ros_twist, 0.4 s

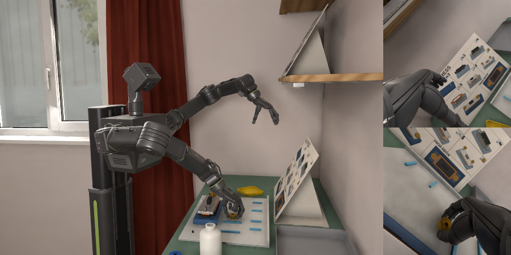R 520 -48 22, 0 0 -100, 97 24 0, 23, tips 13 21 104, 20 56 105, 5 57 105, -8 33 49, -18 33 44. L 559 270 344, 0 0 -100, -100 0 0, 81, tips 13 10 103, 18 -89 104, 3 -90 105, -11 -90 102, -24 -88 86. Base. Camera 939 -1207 527, -45 88 -13, 89 45 -2

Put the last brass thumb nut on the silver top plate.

right_twist: {linear: {x: 0.000, y: -0.002, z: 0.042}, angular: {x: 0.00, y: 0.00, z: 0.00}}
right_gripper: {position: 0.009}
right_thumb: {thumb_x: 0.000, thumb_y: 0.000, thumb_z: 0.000}
right_index: {index_x: 0.000, index_y: 0.000, index_z: 0.000}
right_middle: {middle_x: 0.000, middle_y: 0.000, middle_z: 0.000}
right_ring: {ring_x: -0.002, ring_y: 0.002, ring_z: -0.004}
right_little: {little_x: 0.000, little_y: 0.003, little_z: -0.001}
left_twist: {linear: {x: 0.000, y: 0.000, z: 0.000}, angular: {x: 0.00, y: 0.00, z: 0.00}}
left_gripper: {position: 0.081}
left_thumb: {thumb_x: 0.000, thumb_y: 0.000, thumb_z: 0.000}
left_index: {index_x: 0.000, index_y: 0.000, index_z: 0.000}
left_middle: {middle_x: 0.000, middle_y: 0.000, middle_z: 0.000}
left_ring: {ring_x: 0.000, ring_y: 0.000, ring_z: 0.000}
left_little: {little_x: 0.000, little_y: 0.000, little_z: 0.000}
cmd_vel: {linear: {x: 0.000, y: 0.000}, angular: {z: 0.000}}
